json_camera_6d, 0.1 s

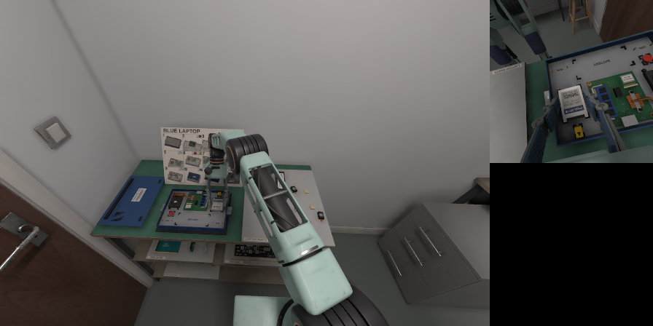R -128 178 842, -2 97 22, -100 -3 3, 57. Base. Head 2 43. Camera 753, 0 -73 -68
{"arm": {"position": [-0.128, 0.178, 0.842], "rotation": [-0.040, 0.220, -0.975, -0.999, -0.032, 0.034], "gripper": 0.057}, "base": [0.000, 0.000, 0.000], "head": [0.035, 0.751]}

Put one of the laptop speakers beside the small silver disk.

{"arm": {"position": [-0.128, 0.173, 0.837], "rotation": [-0.041, 0.220, -0.975, -0.999, -0.032, 0.034], "gripper": 0.057}, "base": [0.000, 0.000, 0.000], "head": [0.037, 0.751]}
